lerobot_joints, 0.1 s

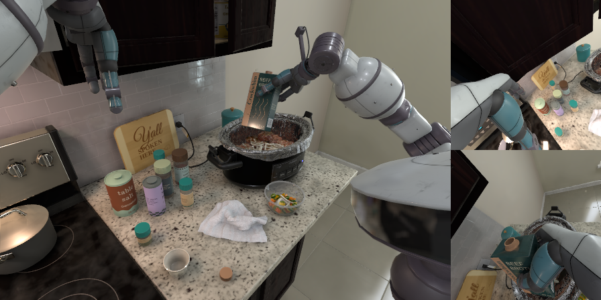R joints 114 57 -47 112 65 -96 138, 786 -287 337, 60 59 -54, 36 -80 -48, 51, tips 20 22 153, 30 93 155, 6 94 155. L joints 155 51 -77 103 -90 101 -128, 657 224 467, 0 0 -100, -100 0 0, 119, tips 21 14 152, 30 -130 154, 6 -130 154. Torso joints 366. Camera 136 278 620, 73 -45 -51, -52 -85 0
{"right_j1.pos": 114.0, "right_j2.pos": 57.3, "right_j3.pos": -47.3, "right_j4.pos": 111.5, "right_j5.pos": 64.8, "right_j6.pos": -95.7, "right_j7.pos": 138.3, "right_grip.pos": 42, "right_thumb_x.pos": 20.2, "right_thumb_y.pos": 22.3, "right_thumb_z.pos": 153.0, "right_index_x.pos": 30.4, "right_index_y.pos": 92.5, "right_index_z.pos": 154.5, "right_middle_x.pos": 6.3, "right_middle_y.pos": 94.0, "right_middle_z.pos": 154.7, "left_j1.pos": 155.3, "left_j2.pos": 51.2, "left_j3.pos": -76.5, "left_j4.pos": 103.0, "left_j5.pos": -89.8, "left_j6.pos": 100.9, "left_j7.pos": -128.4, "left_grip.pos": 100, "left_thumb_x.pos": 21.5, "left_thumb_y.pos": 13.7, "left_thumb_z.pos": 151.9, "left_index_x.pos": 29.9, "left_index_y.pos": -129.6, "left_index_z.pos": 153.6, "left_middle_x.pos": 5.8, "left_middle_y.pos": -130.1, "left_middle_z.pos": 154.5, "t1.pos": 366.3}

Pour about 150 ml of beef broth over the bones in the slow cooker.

{"right_j1.pos": 115.3, "right_j2.pos": 57.5, "right_j3.pos": -49.3, "right_j4.pos": 113.2, "right_j5.pos": 59.2, "right_j6.pos": -96.8, "right_j7.pos": 135.0, "right_grip.pos": 30, "right_thumb_x.pos": 23.8, "right_thumb_y.pos": 50.5, "right_thumb_z.pos": 147.0, "right_index_x.pos": 29.8, "right_index_y.pos": 73.1, "right_index_z.pos": 150.4, "right_middle_x.pos": 6.1, "right_middle_y.pos": 82.3, "right_middle_z.pos": 151.4, "left_j1.pos": 155.4, "left_j2.pos": 51.3, "left_j3.pos": -76.5, "left_j4.pos": 103.0, "left_j5.pos": -89.8, "left_j6.pos": 100.9, "left_j7.pos": -128.4, "left_grip.pos": 100, "left_thumb_x.pos": 21.5, "left_thumb_y.pos": 13.7, "left_thumb_z.pos": 151.9, "left_index_x.pos": 29.9, "left_index_y.pos": -129.6, "left_index_z.pos": 153.6, "left_middle_x.pos": 5.8, "left_middle_y.pos": -130.1, "left_middle_z.pos": 154.5, "t1.pos": 366.3}
